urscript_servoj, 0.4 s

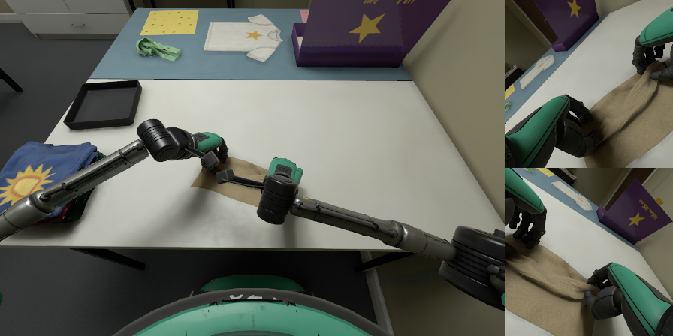R joints 34 32 -70 123 -6 -98 89, 389 -56 797, 11 1 -99, 94 -32 10, 2, tips 17 49 117, 21 63 123, 4 70 123, -13 71 122, -28 74 109. L joints 34 47 -52 114 39 -57 28, 454 99 795, -5 -7 -100, -88 48 1, 27, tips 15 -29 124, 21 -69 125, 4 -73 124, -12 -66 122, -28 -68 109. Torso joints 258. Base. Head 0 51. Camera 121 0 1298, 54 0 -84, 0 -100 0
servoj([0.5878, 0.5612, -1.2280, 2.1448, -0.1090, -1.7183, 1.5543]) # right
rq_move(249) # right
set_thumb([0.017, 0.049, 0.117]) # right
set_index([0.021, 0.063, 0.123]) # right
set_middle([0.004, 0.070, 0.123]) # right
set_ring([-0.013, 0.071, 0.122]) # right
set_little([-0.028, 0.074, 0.109]) # right
servoj([0.5991, 0.8264, -0.9097, 1.9866, 0.6747, -1.0004, 0.4941]) # left
rq_move(185) # left
set_thumb([0.015, -0.029, 0.124]) # left
set_index([0.021, -0.069, 0.125]) # left
set_middle([0.004, -0.073, 0.124]) # left
set_ring([-0.012, -0.066, 0.122]) # left
set_little([-0.028, -0.068, 0.109]) # left
set_torso([0.258])
set_base([0.000, 0.000, 0.0000])
set_head([0.0006, 0.8918])

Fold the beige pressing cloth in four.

servoj([0.5792, 0.5555, -1.2669, 2.1528, -0.1802, -1.7343, 1.5738]) # right
rq_move(255) # right
set_thumb([0.018, 0.060, 0.113]) # right
set_index([0.020, 0.053, 0.121]) # right
set_middle([0.004, 0.062, 0.122]) # right
set_ring([-0.013, 0.065, 0.122]) # right
set_little([-0.028, 0.067, 0.109]) # right
servoj([0.5985, 0.8250, -0.9116, 1.9831, 0.6763, -1.0010, 0.4929]) # left
rq_move(183) # left
set_thumb([0.015, -0.028, 0.124]) # left
set_middle([0.004, -0.074, 0.124]) # left
set_ring([-0.013, -0.066, 0.122]) # left
set_little([-0.028, -0.069, 0.109]) # left
set_head([0.0006, 0.8908])
